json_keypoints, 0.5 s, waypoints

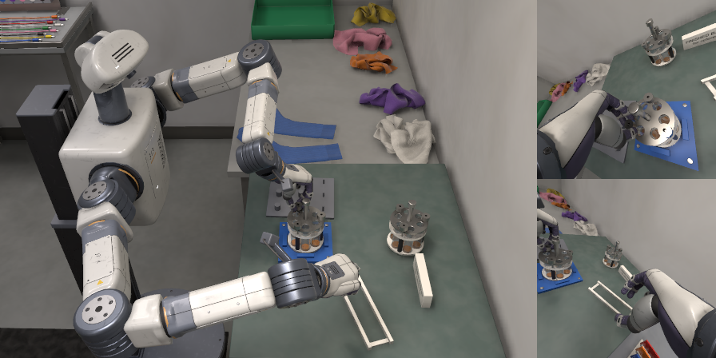R 559 -374 183, 0 31 -95, 82 54 18, 38, tips 14 20 125, 24 73 125, 6 73 125, -10 40 66, -22 39 60. L 490 -59 112, 0 0 -100, -83 -56 0, 11, tips 19 -32 124, 24 -59 126, 6 -58 125, -10 -43 56, -22 -42 51. Camera 495 -1082 1069, -6 76 -65, 100 4 -4
{"right": {"points": [559.0, -411.5, 296.8, 535.2, -390.3, 177.5, 583.0, -358.6, 187.9], "thumb": [14.4, 20.0, 124.8], "index": [23.8, 73.2, 125.4], "middle": [6.4, 73.3, 125.1], "ring": [-10.0, 40.3, 65.8], "little": [-21.6, 38.9, 59.6]}, "left": {"points": [490.1, -59.8, 232.2, 477.6, -68.2, 112.2, 503.2, -50.7, 112.3], "thumb": [18.8, -32.5, 124.4], "index": [24.0, -59.3, 125.9], "middle": [5.7, -57.6, 124.6], "ring": [-10.2, -42.8, 55.9], "little": [-21.8, -42.0, 51.2]}}

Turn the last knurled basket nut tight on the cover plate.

{"right": {"points": [559.1, -411.7, 296.7, 535.3, -390.5, 177.4, 583.0, -358.8, 187.7], "thumb": [14.0, 19.5, 124.3], "index": [23.9, 73.4, 125.3], "middle": [6.4, 74.0, 125.2], "ring": [-10.0, 40.3, 65.7], "little": [-20.9, 39.5, 59.0]}, "left": {"points": [490.0, -59.7, 232.2, 481.6, -64.2, 112.2, 499.2, -54.6, 112.3], "thumb": [12.8, -53.5, 116.4], "index": [21.5, -46.2, 120.9], "middle": [5.7, -50.7, 121.4], "ring": [-10.5, -42.3, 56.4], "little": [-21.1, -41.1, 52.1]}}
